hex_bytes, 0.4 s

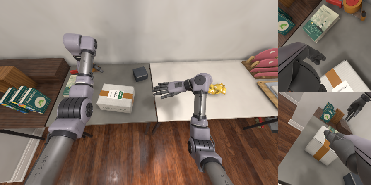R 187 583 329, -17 99 2, -98 -17 12, 29, tips 55 104 74, 30 143 97, 5 153 102, -20 145 97, -44 122 85. L -282 503 460, 52 85 -8, 84 -53 -13, 96, tips 15 12 123, 26 -105 124, 5 -106 126, -11 -40 66, -27 -38 59. Base. Head 0 58. Camera 807, 0 85 53, 100 0 0

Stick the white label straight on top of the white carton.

done
